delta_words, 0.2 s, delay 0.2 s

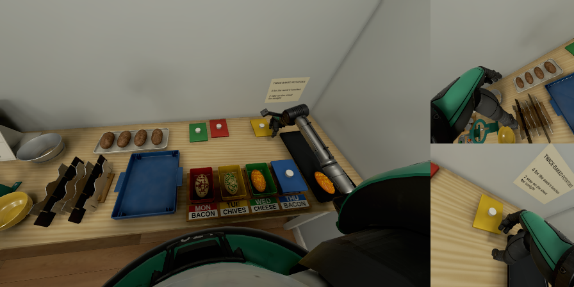R 292 522 510, 1 100 -1, 18 1 98, 45, tips 15 17 124, 23 76 125, 6 77 125, -10 40 66, -21 39 60. L -482 124 271, 0 100 -1, 21 -1 -98, 96, tips 15 12 123, 21 -106 124, 4 -106 125, -13 -107 122, -28 -104 102. Base. Head -12 50. Camera 608, 0 77 63, 100 0 0

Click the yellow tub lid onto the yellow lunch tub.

R left 6 down 18 away 87 tipaway 1 close 1t500500500i500499500m500501500r500500500l501500499 L right 0 tipaway 0 B500500500
